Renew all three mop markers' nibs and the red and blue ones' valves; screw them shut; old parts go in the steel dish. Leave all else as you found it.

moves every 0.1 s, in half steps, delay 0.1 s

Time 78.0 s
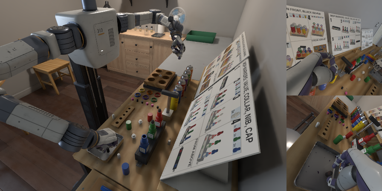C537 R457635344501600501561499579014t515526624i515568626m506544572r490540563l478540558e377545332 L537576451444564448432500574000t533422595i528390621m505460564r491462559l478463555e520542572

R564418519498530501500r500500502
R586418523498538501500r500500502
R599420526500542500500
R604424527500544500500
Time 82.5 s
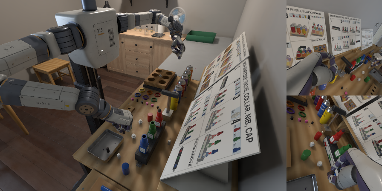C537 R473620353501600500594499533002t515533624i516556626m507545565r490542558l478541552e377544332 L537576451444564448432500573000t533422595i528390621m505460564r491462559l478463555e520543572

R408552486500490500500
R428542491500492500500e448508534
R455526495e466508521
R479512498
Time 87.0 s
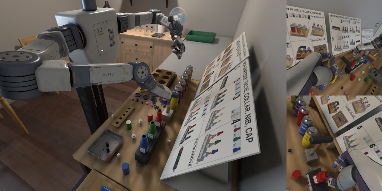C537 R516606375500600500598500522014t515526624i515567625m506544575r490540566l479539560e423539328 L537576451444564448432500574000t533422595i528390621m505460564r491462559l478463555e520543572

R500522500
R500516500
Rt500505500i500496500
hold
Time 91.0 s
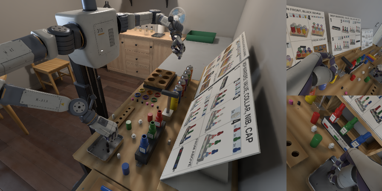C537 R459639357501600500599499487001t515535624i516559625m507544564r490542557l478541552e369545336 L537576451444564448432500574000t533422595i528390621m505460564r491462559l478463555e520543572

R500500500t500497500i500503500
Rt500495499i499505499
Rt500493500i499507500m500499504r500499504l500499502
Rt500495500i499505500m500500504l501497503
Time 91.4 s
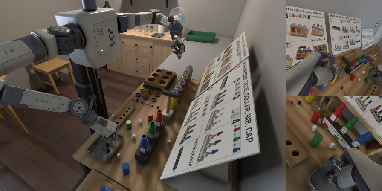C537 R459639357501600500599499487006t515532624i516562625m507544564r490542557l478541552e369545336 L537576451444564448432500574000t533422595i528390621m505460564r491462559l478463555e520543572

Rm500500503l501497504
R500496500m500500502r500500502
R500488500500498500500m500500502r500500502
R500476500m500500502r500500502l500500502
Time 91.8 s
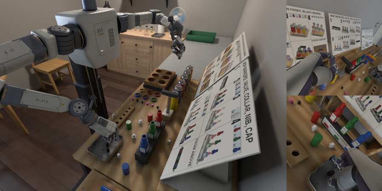C537 R459639357501600500599499487013t515527624i515567625m507544568r490541562l479538556e369545336 L537576451444564448432500574000t533422595i528390621m505460564r491462559l478463555e520543572

R500466500m500500502r500500502
R500462500m499500502r500500502
R500466500m499500502r500500502l500501501
R500476500m500500502e484498511
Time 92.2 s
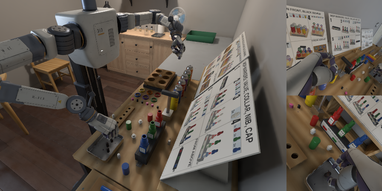C537 R459632357501600500599499488013t515527624i515567625m506543571r490541565l479538558e365543338 L537576451444564448432500574000t533422595i528390621m505460564r491462559l478463555e520543572

R500488500m500500502r500499501l500501501e490502507 Le503492500
Rm500500502e495504503
hold
hold
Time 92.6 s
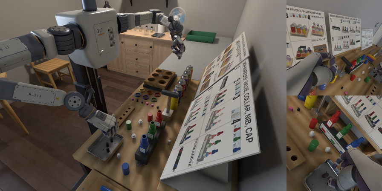C537 R459630357501600500599499488013t515527624i515567625m506543573r490540566l478539559e364543339 L537576451444564448432500574000t533422595i528390621m505460564r491462559l478463555e520542572

hold
Rt500496501i500506501m500500504
Rt500484502i500518502m499505522
Rt500472501i505530501m498527543
Rt500469499i506529498m497549544
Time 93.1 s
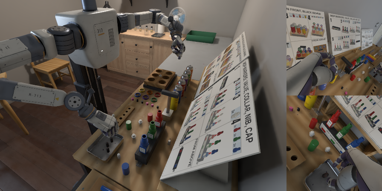C537 R459630357501600500599499488023t515521625i515575627m506543582r490540566l478539559e364543339 L537576451444564448432500574000t533422595i528390621m505460564r491462559l478463555e520542572

Rt500477497i507519497m501556525
Ri505508498
Rt500495499i503503499m502517500
hold
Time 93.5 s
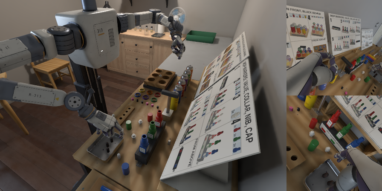C537 R459630357501600500599499488096t515490624i523604625m505601626r490540566l478539559e364543339 L537576451444564448432500574000t533422595i528390621m505460564r491462559l478463555e520542572

hold
R514490492500520500500t500509502i500491501m500490500
R530480487500542500500t500516501i500488500m500488499
R547468480500568500500m500489500
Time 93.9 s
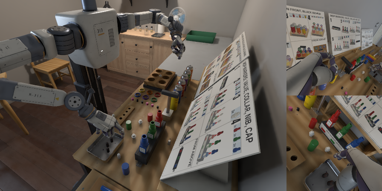C537 R460629357501600500598499481090t515493624i523597627m506600626r490540566l478539559e366544338 L537576451444564448432500574000t533422595i528390621m505460564r491462559l478463555e520542572

R554464477500584500500t500510499i500496498m501488500
R559462473498596501500t500512500i500491499m500488500
R558464474498600501500t500514500i500488500m500488500e645504453
R556466476498602501500t500512500i500488500m500488500e657500464
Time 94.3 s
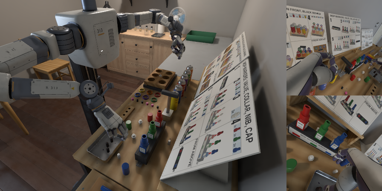C537 R469623353501600500578499437065t515508624i523589625m506586625r490540566l478539559e379546332 L537576451444564448432500574000t533422595i528390621m505460564r491462559l478463555e520542572

R554466477498602501500t500510500i500488500m500488500e657496476
R553466478501602502500t500509500i500488500m500489500e648498492
R554466477501602502500t500501500i500498500m500499500e636500503
R556466476501602502500t500501500i500497500m500496500e624500511
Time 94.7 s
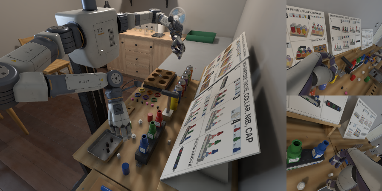C537 R480616347501600500513500401032t515523624i524570625m506570625r490540566l478539559e414545327 L537576451444564448432500574000t533422595i528390621m505460564r491462559l478463555e520541572

R556470476500600503500t500501500m500498500e615502518
R559470476500598503500t501507499i500495499m500495499r500501498l501500498e608478522
R559472476501590502500t500502500i500499500m500499500r500501500l501500500e600454528 Le500498500
R548480478500572500500t500505499i500498500m500497499r500500499l501500499e580452527
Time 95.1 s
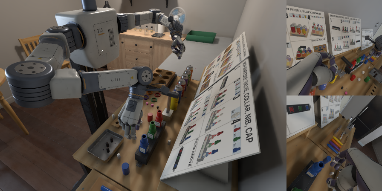C537 R490610343500600500456500410028t515525624i524569625m506568625r490540565l478539559e430545329 L537576451444564448432500574000t533422595i528390621m505460564r491462559l478463555e520541572

R535492483500550500500t500501500i500500501m500499500r500500501l500500501e551466521
R519498492500526500500t500499500m500501500e528486512
Rr500500501e511494505
hold
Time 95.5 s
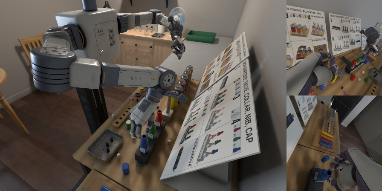C537 R498608340500600500426500433024t515528624i524568626m506567625r490541566l479539559e442538334 L537576452444564448432500573000t533422595i528390621m505460564r491462559l478463555e520542572

hold
hold
R500514500e504494502
R499526498e508490504
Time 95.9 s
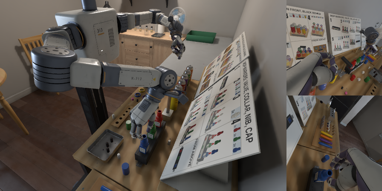C537 R498608340500600500425500434027t515526624i524568626m506568625r490540566l479539559e442537334 L537576451444564448432500574000t533422595i528390621m505460564r491462559l478463555e520542572

R499530498e508494504
R502526499e507506503
R500518500e507504503
R500510500t500504500i500493499m500496500e503506500
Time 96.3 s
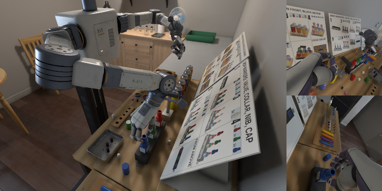C537 R498613340500600500425500433027t515526624i524568626m506568625r490540566l479539559e444537335 L537576451444564448432500573000t533422595i528390621m505460564r491462559l478463555e520542572

R500504500e500502500
Rt500504500i500494499m500496500
R500502500500498500500t500503500i500496500m500496500
R500500500t500503500i500496500m500496500
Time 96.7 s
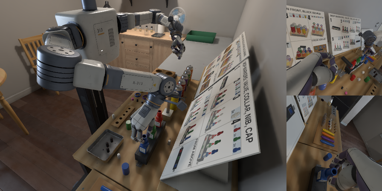C537 R498614340500600500425500433018t515530624i524562625m506564625r490540566l479539559e444537335 L537576451444564448432500573000t533422595i528390621m505460564r491462559l478463555e520542572

R500500500500498500500t500498500i500501500m500496500
R500500500500494500500m500495500
R500500500500472500500t500501500i500499500m500501500
R500500500500444500500t500508499i499496500m500499499r500500499
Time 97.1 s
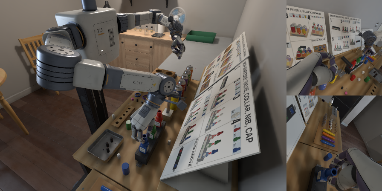C537 R498614340500600500427500432017t515528624i524561625m506560625r490540566l479539559e444537335 L537576451444564448432500574000t533422595i528390621m505460564r491462559l478463555e520542572

R500500500500414500500t501512497i499494498m500497498r500500497l500500497e457478484
R500500500500394500500t500509498i499495498l501500497
R500500500500384500500t500509497i499494498m500496498r500500497
R500500500500382500500t500510497i499493498m500495498r500500497l501501498e407486475
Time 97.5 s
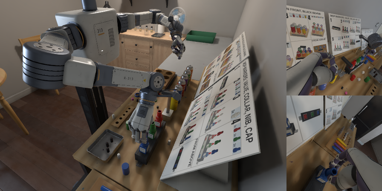C537 R498614339500600500469500405014t516531624i524560625m506560625r490540563l479539557e437534332 L537576451444564448432500574000t533422595i528390621m505460564r491462559l478463555e520542572

R498500501502382499500t500512497i499492498m500494498l501500498
R498498501502382499500t501514496r500500497l500500498e376512479
R498498501502382499500t501516495i498491497m499493497l500500498
R499500498499384498500r500501497l500500498
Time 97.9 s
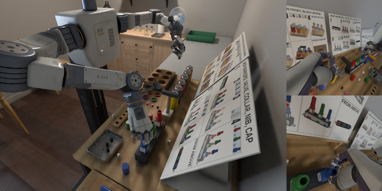C537 R498614340499600501546501411013t516531624i524560626m506559625r490540560l479540554e417534327 L537576451444564448432500574000t533422595i528390621m505460564r491462559l478463555e520542572

R499500498500394497500l500501498
R499500498502408499500r500501498
R500500500502418499500e466490504
R502500499502426499500r499501499l500501499
